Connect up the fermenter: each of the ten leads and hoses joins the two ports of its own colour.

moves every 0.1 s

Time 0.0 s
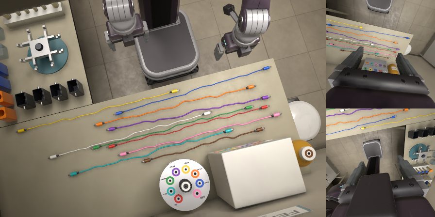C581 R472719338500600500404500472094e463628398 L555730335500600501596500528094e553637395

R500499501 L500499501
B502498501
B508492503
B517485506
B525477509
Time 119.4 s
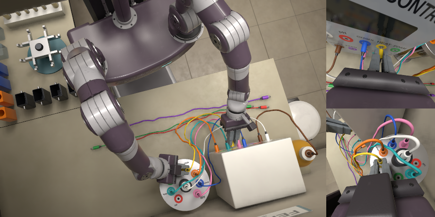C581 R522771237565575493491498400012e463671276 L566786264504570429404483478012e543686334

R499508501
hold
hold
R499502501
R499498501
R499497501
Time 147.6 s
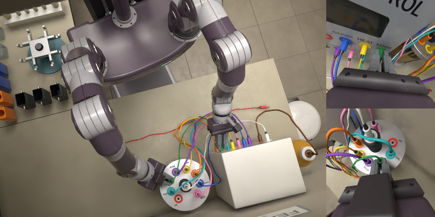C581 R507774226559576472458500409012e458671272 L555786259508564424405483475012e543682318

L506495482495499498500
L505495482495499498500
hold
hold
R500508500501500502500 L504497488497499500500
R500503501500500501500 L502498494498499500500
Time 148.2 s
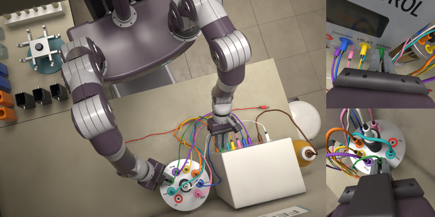C581 R507774226559576472458500409012e458671272 L555786259508564424405483475012e543682318

R500500501500500500500 L500499499499499500500
R500497501499500500500 L499499503500500500500
R500497501 L498499504
hold
hold
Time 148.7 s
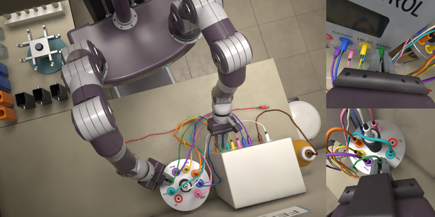C581 R507774226559576472458499409012e458670273 L555786259509564423405483475012e543682318

R500498501500500499510 L499499502500500501510
R499498501500500499506 L499498502500500500506
R495492504 L499494507500500500500
R488484508500500501500 L499489515
R478474514500498503500 L500482526500498502500
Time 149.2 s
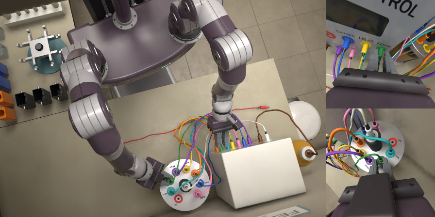C581 R504771228559576472458499409018e456667275 L555784261509564423405483475018e543679321

R469470521501495507505 L501478535500496504506
R464477533502490515500 L508481542501490508500
R461490542503486522500 L516488546502484512500
R462506544503486525500 L525498547502480513500
R465519540503487526500 L530505546503479511500
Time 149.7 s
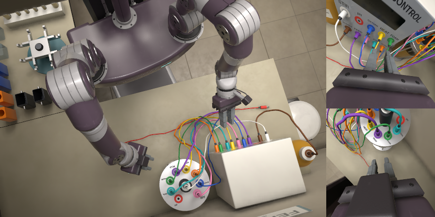C581 R486763245539590483476493403023e449654290 L561776283514567427416469456024e546670334

R470526532502488525500 L532510542504479508500
R475529525502490523500 L530511538504480505500
R478530520502491521500 L529513534503481503500
R480530516502492520500 L529515532504482501500
R481529513501493519500 L528516530505482499500
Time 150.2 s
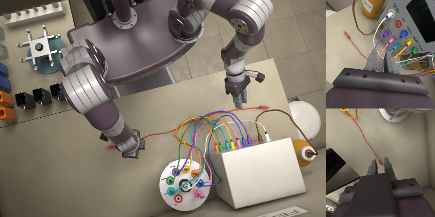C581 R473778257502600491497491400023e458658287 L576783302531573439439465428024e554672341

R481531511501493521500 L529521526505481497500
R478536510500492525500 L532530523506479495500
R477538507499492528500 L531538514508477493500
R479538504499492529500 L526541503509477491500
R479537503499492529500 L521541496510479489500
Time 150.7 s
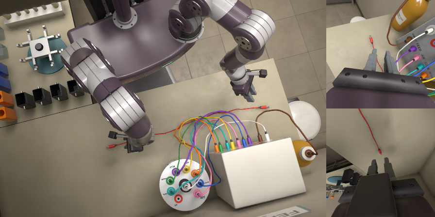C581 R463797261460591489514494401023e477677278 L592799310556574463467479408024e559687332

R479536502498493529500 L519539494511480487500
R481535501498494527500 L517535494510482487500
R483534501498495523500 L516532494508486489500
R485532501499496517500 L515530496506490493500e505541470
R490527500499498508500e508529499 L511523497e510530480
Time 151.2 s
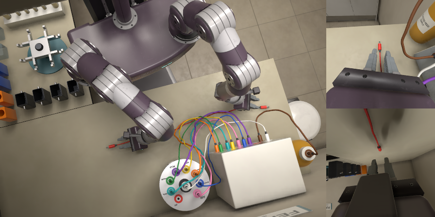C581 R454816261427566481525500403023e493709276 L602818307575565493491499400024e557711312

R494518500 L507514498501499498500
R496508501 L503505498
hold
hold
hold
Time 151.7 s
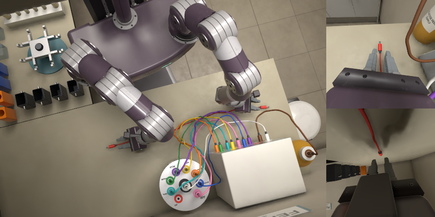C581 R453821261426564480525500403023e493715275 L604822307577564494492500400024e559715310

hold
L499499501
R498501500 L500500501
R490506498 L508504500e512505496
R481512496 L517509499e521509494
R478516495e493509490 L519513499e522513497
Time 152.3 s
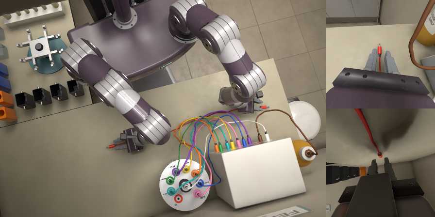C581 R448824260426564481525500403023e491717273 L609825306576564494492500400024e564717309

R481515496 L517513500e518513498
R487510498 L511509501
R492507499500500500500 L505507501
R495504500 L502504500
R496504500 L501503500
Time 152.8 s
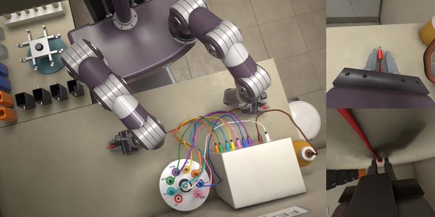C581 R443829258426564481525500403023e488723269 L614830306576564494492500400024e569723309

R498503500 L500502500e504502496
R499502500 Le504502497
L499500501500499500500
hold
R499502500501500499477 L499499500500500500476
